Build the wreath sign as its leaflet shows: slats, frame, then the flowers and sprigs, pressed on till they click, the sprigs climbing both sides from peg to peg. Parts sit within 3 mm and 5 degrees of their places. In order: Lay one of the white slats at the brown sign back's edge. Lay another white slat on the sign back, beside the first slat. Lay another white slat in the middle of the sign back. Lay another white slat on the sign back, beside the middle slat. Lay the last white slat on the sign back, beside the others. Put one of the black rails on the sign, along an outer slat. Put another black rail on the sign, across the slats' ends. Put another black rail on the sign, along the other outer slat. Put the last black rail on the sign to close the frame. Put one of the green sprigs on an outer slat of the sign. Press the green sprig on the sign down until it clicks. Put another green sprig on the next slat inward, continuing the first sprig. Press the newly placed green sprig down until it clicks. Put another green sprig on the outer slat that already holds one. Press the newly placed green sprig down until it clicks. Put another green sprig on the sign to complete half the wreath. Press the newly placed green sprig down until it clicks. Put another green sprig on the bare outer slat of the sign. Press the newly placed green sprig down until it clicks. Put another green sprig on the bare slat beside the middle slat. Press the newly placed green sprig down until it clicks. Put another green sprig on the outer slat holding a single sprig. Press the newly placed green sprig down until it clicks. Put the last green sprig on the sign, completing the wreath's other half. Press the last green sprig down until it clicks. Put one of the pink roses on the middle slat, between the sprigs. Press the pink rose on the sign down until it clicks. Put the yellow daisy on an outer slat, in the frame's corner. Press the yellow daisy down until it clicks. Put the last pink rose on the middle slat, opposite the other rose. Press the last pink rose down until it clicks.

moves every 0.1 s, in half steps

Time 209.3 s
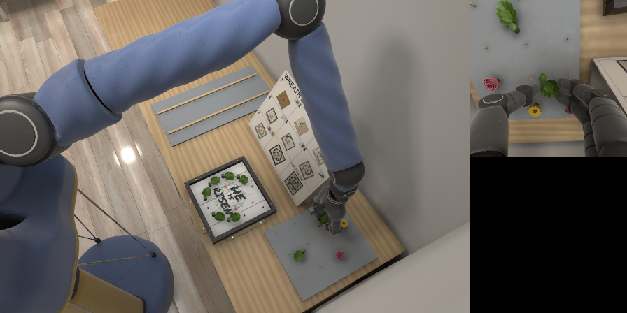C559 R573779353501600497471503596029t500473676i515524678m485525678e525600398

R393490473
R382496492504498501500t500505499i500496499
R379498517t500506498m500494498
R380498532500496500500
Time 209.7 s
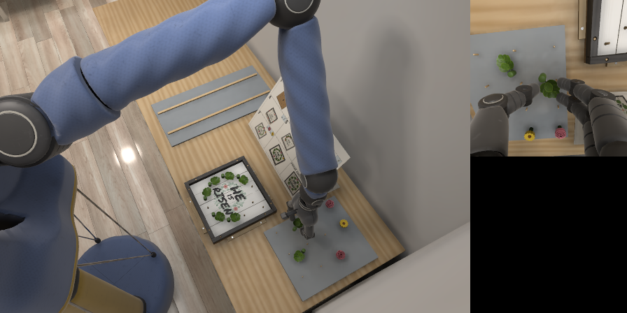C559 R550777351501600500470501595029t500473677i515524678m485525679e523596402

R381498543498496499500
R383498543497496501500
R389498543497496501500
R399498540e490488516
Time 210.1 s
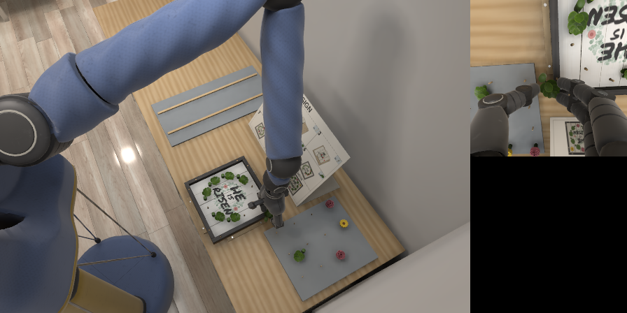C559 R526778360502600498467502594028t500473676i515524678m485525678e518592408

R412496532498498499500e492490510
R427498525
R452508517499498502500
R473516510
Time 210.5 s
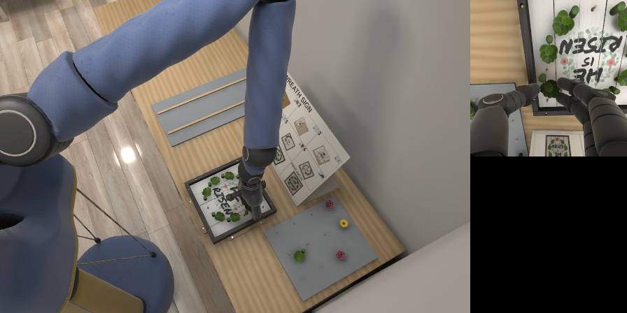C559 R511778366502600497466503594028t500473676i515524678m485525678e517590410

R489514502
R496504499
hold
hold
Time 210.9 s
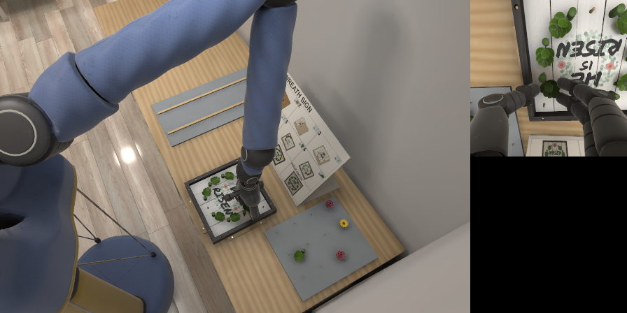C559 R509780367502600497465503594028t500473676i515524678m485525678e518592410

R497500497498498495500
R499502497496498492500
R498504499498498495500
R499506497
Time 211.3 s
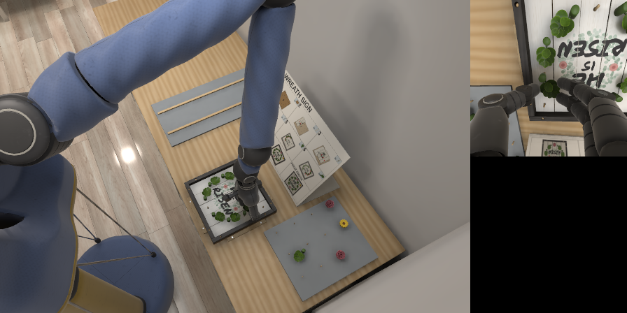C559 R509781367505600496464506593028t500473676i515524678m485525678e518593411

R499506497
R499504497501500498500
R498502499
R496502499
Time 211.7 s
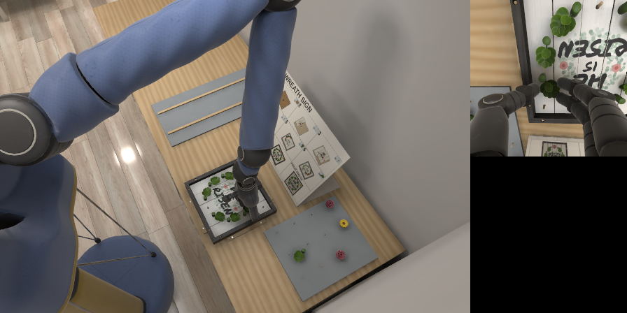C559 R509783367506600496464506593028t500473676i515524678m485525678e519594410

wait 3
R499498497
hold
hold
R499500497
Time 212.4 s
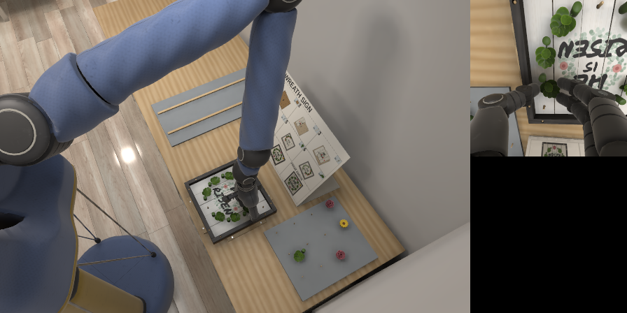C559 R509783367506600496464506593028t500473676i515524678m485525678e519595410

hold
R497500497
hold
hold
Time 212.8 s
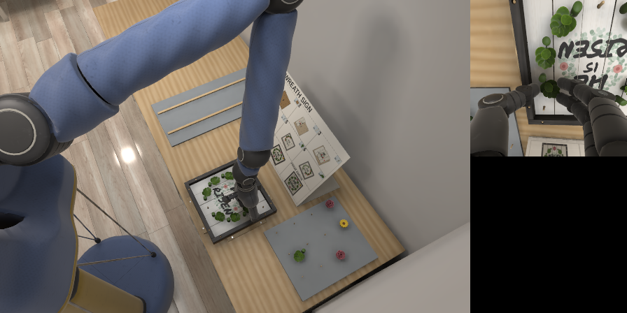C559 R509784367506600496464506593028t500473676i515524678m485525678e519595409

R499498497
hold
Rt500505499i500497499m500496499
Rt500502500i500499500m500499500
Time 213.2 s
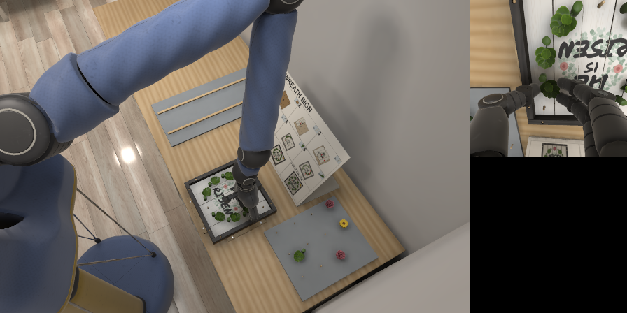C559 R509784367506600496464506593028t500473676i515524678m485525678e519595409

Rt500499500i500501500m500501500
Rt500498500i500502500m500502500
Rt500497500i500502500m500502500
Ri500502500
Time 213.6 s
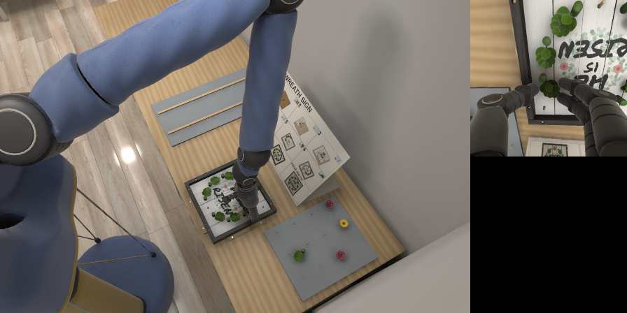C559 R509784367506600496464506593033t500471677i515526678m485527679e519595409

Rt500500499i500502500m500502500
Ri500502500m500501500
R498496499t500501500
R498488499t500500501
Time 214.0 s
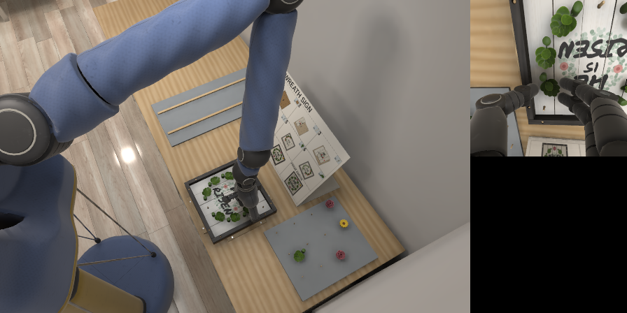C559 R509783367506600496464506593034t500471676i515528678m485528679e519595409

R498480499
R499476497t500499500
R497480497
R496486499
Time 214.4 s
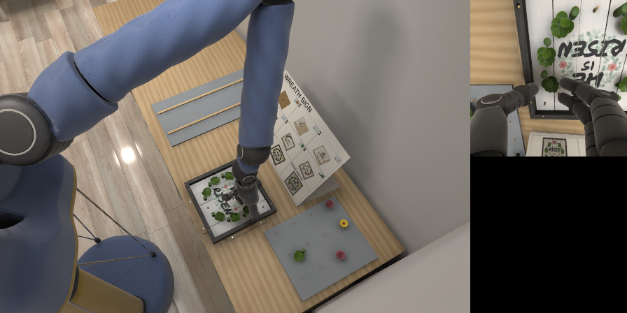C559 R509780367506600496464506593035t500470677i515528678m485528679e517592411

hold
hold
hold
R482498502502500505500
R468498506506500508500
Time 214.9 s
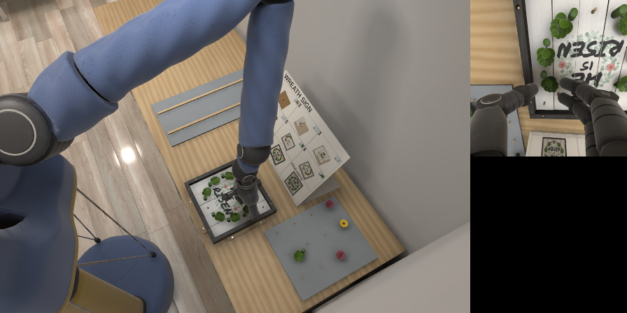C559 R508779367504600496464505593035t500470676i515528678m485528679e517591411

R468502506506500506500
R477506505506500506500
R487510502
R494512500
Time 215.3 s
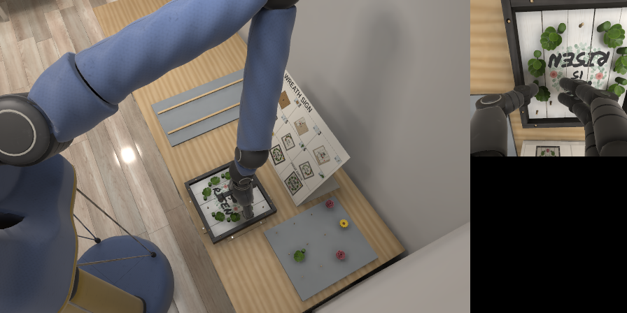C559 R503781368500600500464500593035t500470676i515528678m485528679e519593409

R498512499
R498514499
R497514501
R497512501t500499502
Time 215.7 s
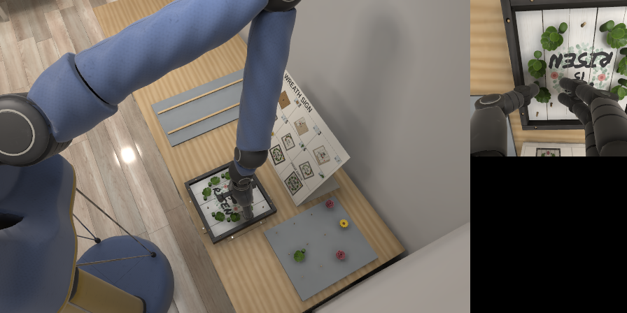C559 R503782368501600498464502593034t500471675i515528678m485528679e519594409

hold
hold
R501490498504494501500t500497502i500501499m500501499
R506472494506484502500i500501499
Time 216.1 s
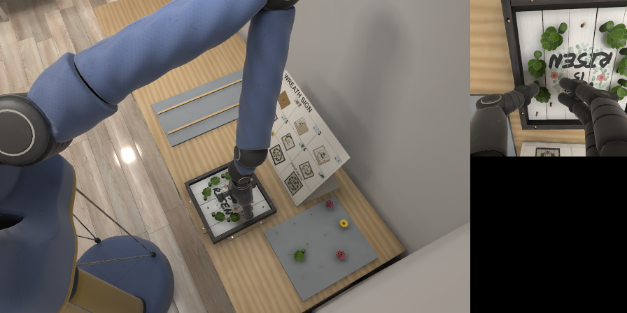C559 R503781368501600498462502593035t500470677i515528678m485528678e518593410

R518470479506456502500i500501500
R532480463504430501500t500500499
R541492455502414501500e508518494
R546496455503408499500
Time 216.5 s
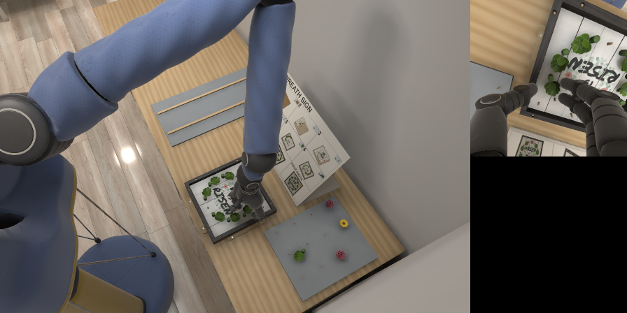C559 R510777362500600500426500567037t500469677i515529678m485529678e517593411

R545498457503408499500
R544498454503408499500
R543498456503406499500
R544496454503406499500
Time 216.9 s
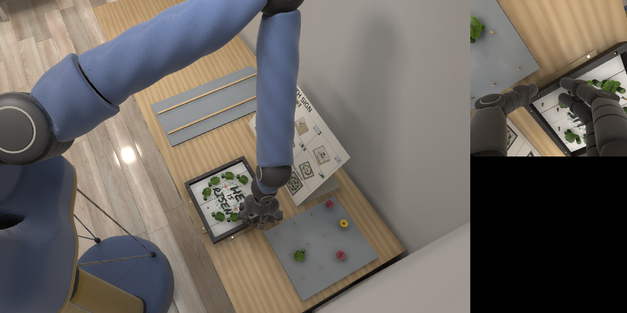C559 R519777354499600501400499506037t500469676i515529678m485529678e519598411

R546496455501408496500
R546498455503408497500
R543498456503408499500
R546498455501408496500
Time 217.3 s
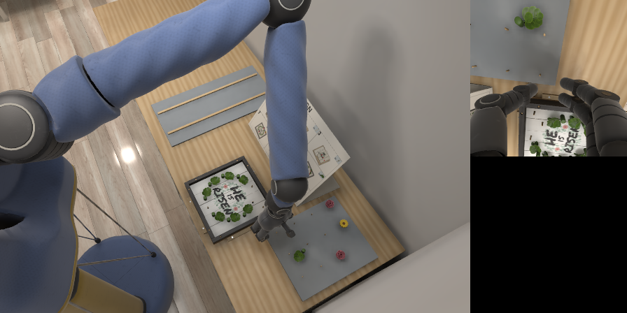C559 R529777345499600502419500442037t500469676i515529678m485529678e521605410

R545498457501406496500
R544498454503406497500
R543498456503410497500
R543498456503414497500
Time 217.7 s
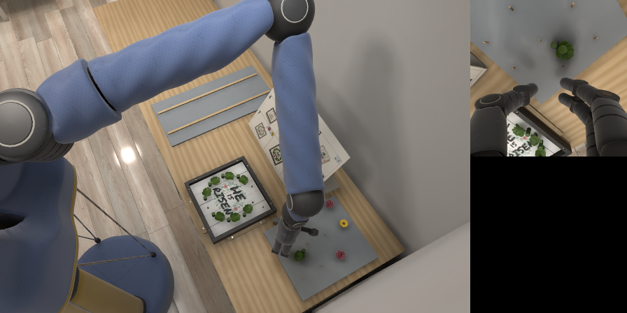C559 R539777336499600503473502404037t500469676i515529678m485529678e524612407

R543500456501424496500
R544504454501440496500
R540506459501466498500
R533508467500486500500
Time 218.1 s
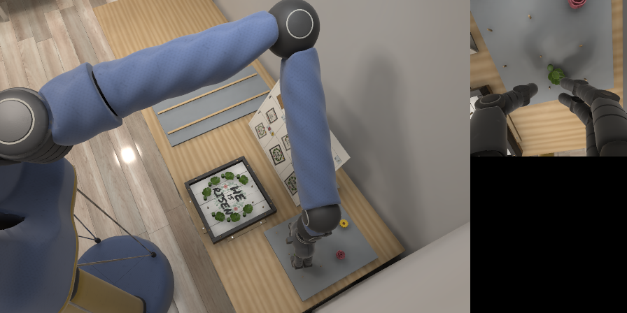C559 R548779327499600503516503401037t500469676i515529678m485529678e527618401

R517504481
R503500491501500498500
hold
hold
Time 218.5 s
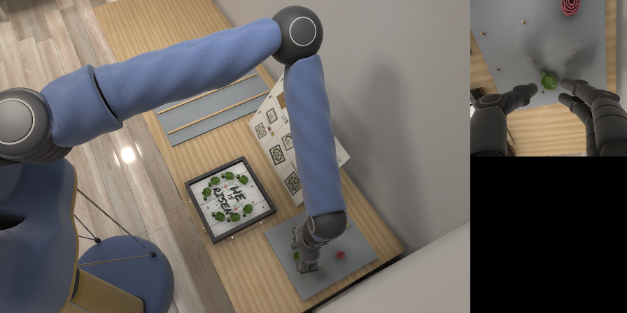C559 R551779324499600503517503402037t500469676i515529678m485529678e528619399

hold
hold
R500516500
R501534503
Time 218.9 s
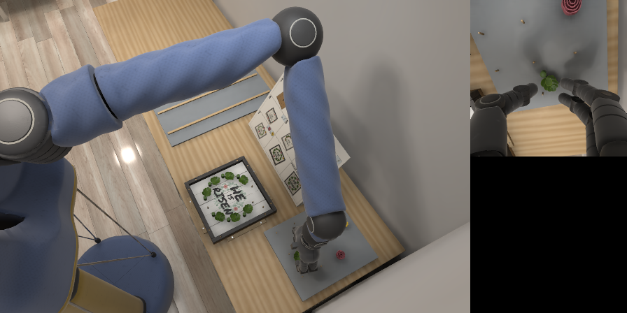C559 R551782325499600503517503402037t500469676i515529678m485529678e528619398

R499538502
R498528499
R498514499
hold
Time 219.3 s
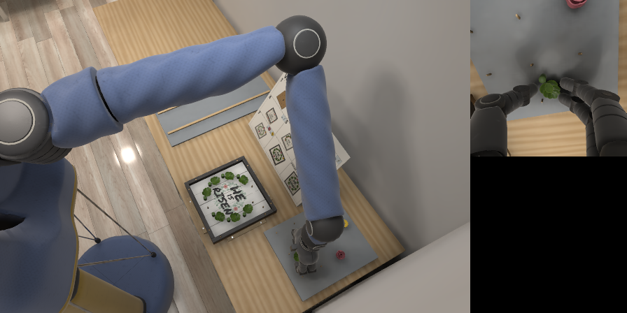C559 R551788325499600503517503402037t500469676i515529678m485529678e530622394

hold
hold
Rt500504500i500496500m500497500
Ri500495500m500496500
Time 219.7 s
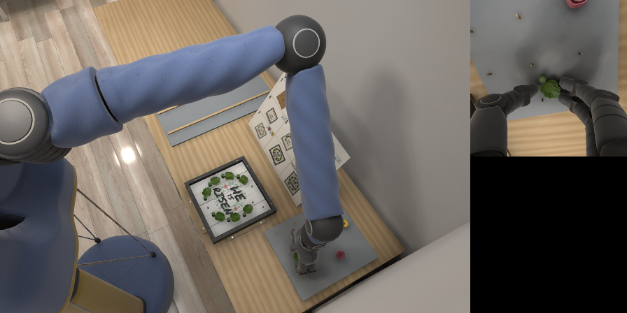C559 R551787325500600503517503402034t500471676i515527678m485528678e530622395

Rt500504500i500495500
Rt500504500i500495500m500496500
Rt500499500i500495500m500501500
Rt500501500i500499500m500499500
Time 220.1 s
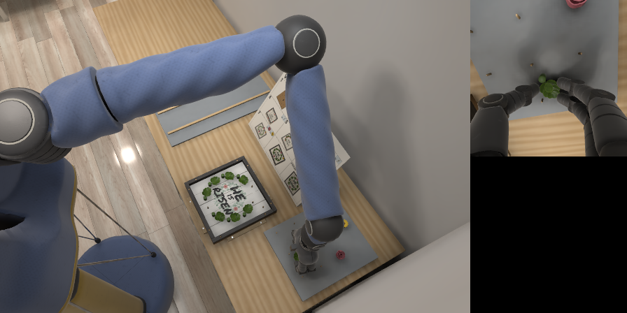C559 R551787325500600503517503402030t500472677i515523679m485527678e530621395

R498498499t500505499i500498499m500497500
Rt500507498i500498499m500496499
Rt500504499m500498499
Rt500505499i500496499m500496499
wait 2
